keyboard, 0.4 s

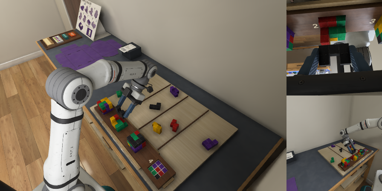R -136 604 543, -56 71 -43, 62 0 -79, 56. Camera 725, -4 69 73, 100 6 0

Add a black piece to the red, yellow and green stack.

> d1 f8 w1 x10
